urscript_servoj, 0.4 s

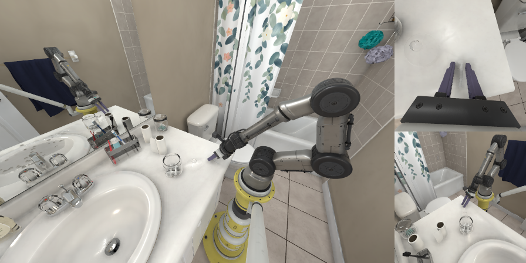R joints 3 -55 70 131 -69 7 -100, 232 -40 15, 51 -15 -85, -27 -96 0, 25. Camera 45 426 566, 41 -68 -60, -86 -52 0
servoj([0.0500, -0.9575, 1.2190, 2.2885, -1.2125, 0.1279, -1.7377])
rq_move(174)

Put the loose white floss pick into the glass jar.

servoj([0.0352, -0.9311, 1.1839, 2.2948, -1.2026, 0.1370, -1.7349])
rq_move(229)
